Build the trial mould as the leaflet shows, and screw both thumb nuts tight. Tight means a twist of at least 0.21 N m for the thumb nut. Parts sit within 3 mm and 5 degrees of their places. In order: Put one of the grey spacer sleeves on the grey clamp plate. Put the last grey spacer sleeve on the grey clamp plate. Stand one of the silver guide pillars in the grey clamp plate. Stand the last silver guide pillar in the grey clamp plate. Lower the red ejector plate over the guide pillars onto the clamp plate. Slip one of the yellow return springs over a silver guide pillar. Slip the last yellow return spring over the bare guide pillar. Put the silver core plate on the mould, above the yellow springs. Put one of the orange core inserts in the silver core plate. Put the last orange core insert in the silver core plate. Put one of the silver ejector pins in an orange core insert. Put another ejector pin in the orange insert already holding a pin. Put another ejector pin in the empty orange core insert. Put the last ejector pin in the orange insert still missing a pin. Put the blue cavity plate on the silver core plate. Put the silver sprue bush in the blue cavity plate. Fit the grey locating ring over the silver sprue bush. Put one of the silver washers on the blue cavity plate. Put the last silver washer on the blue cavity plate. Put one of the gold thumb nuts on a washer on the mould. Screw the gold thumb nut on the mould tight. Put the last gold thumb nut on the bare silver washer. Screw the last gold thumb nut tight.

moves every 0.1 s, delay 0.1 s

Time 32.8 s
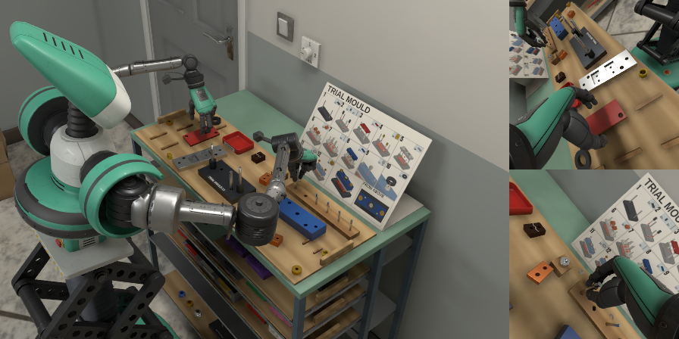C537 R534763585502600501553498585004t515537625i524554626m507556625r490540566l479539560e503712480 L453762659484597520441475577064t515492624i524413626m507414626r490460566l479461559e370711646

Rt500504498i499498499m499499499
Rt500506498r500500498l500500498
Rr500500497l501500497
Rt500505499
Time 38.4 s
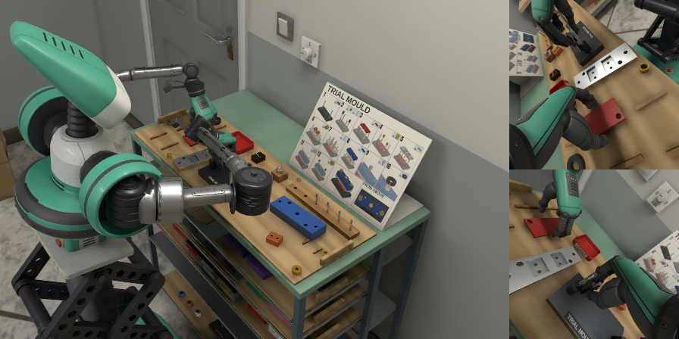C537 R474761607505600507553491585006t515536624i524555626m506557625r490541561l479540555e501713506 L453771659485597520441475577064t515492624i524413626m507414626r490460566l479461559e370714646

R499482500i500508500m500505500r500500502l500500502 L500510500
R499475500i500506500r500499503 Li499499500
R501472501
R501474502r500500502l500500502 Li499497500m499497500
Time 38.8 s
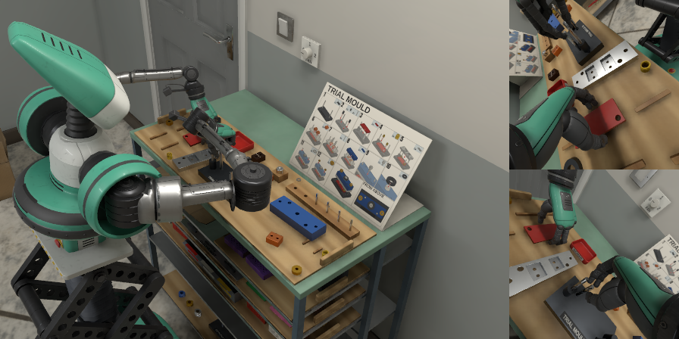C537 R474753606506600508553490585016t514531624i524562625m506562625r490540563l478540557e501709506 L453772658487597519441477577061t515493624i524416625m507416625r490460566l479461559e370715646

R501483502r500500502 Li499496500
R500493501 Li499495500
Rr500500502 Lm500496500
Rl501499501 Li499495500
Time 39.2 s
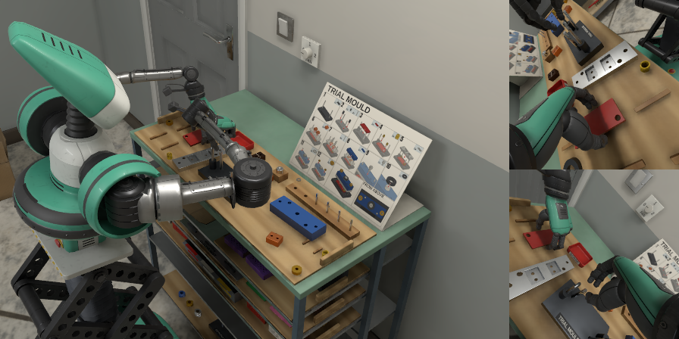C537 R474748606506600507553491585017t515531624i524563626m506563625r490540565l478540558e501706507 L453772658487597519441477577062t515493624i524416625m506415625r490460566l479461559e370715646

Li499494501
hold
R501500502 Lm500497501
R502500503 Li499493500
hold
R502501502 Li499492500m501499501
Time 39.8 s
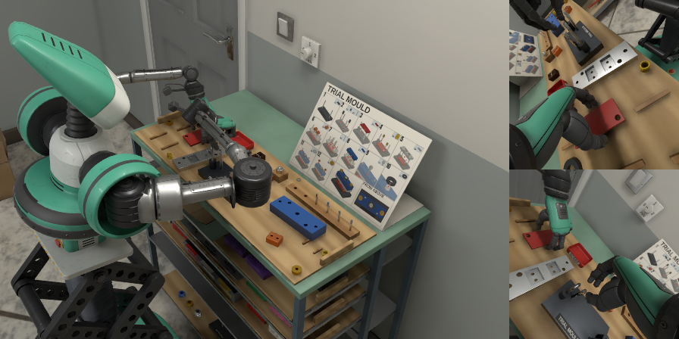C537 R474747606506600507553491585017t515531624i524563626m506563625r490540566l479539559e501706507 L453772658487597519441477577063t515493624i524416626m506413625r490460566l479461559e370715646

hold
hold
L499506502497499498500i499491499
L498504503493499495500
L498503503494500496500
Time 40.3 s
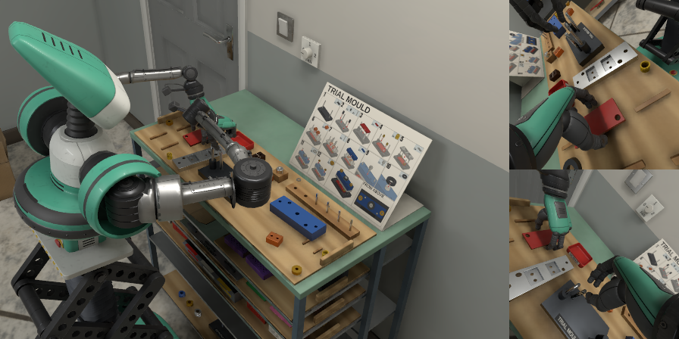C537 R474748607506600507553491585017t515531624i524563626m506563625r490540566l479539559e501706507 L453772658489598515440482578065t515493624i523413625m507413625r490460566l479461559e369716646

L499502501498500499500m500500501
Li501504500
Li501506500
Li501506501
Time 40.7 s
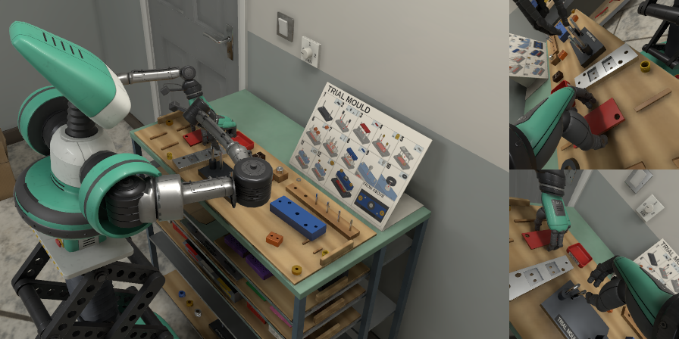C537 R474748607506600507553491585017t515531624i524563626m506563625r490540566l479539559e501706507 L453773659492599511440486578066t515493624i523409625m507413626r490460566l479461559e368717646

hold
L499502501501500500500t500498500i500504500m500503499
L498502500503500497500t500495500i500505500m500505499
L497502499505500494500
